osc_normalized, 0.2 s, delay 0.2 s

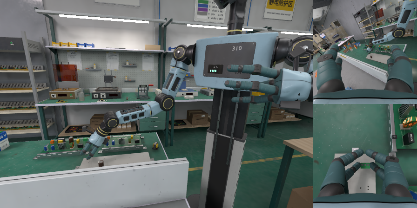R 531 -509 59, 47 -39 -80, -64 -77 0, 3, tips 19 -10 129, 19 9 129, -19 19 131, -19 -17 131. L 404 100 453, 6 -100 -7, -90 -2 -43, 112, tips 19 66 131, 19 -66 131, -19 -66 131, -19 66 131. Base. Camera 826 175 500, -76 -60 -25, -62 78 2

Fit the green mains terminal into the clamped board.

[-0.184, 0.019, 0.102, -0.003, 0.002, 0.226, 1.00, 0.000, 0.007, -0.005, 0.000, -0.011, -0.008, 0.000, -0.012, -0.006, 0.000, 0.012, -0.006, -0.002, 0.000, 0.001, 0.000, 0.000, 0.000, -1.00, 0.000, 0.000, 0.000, 0.000, 0.000, 0.000, 0.000, 0.000, 0.000, 0.000, 0.000, 0.000, 0.000, 0.000, 0.000]
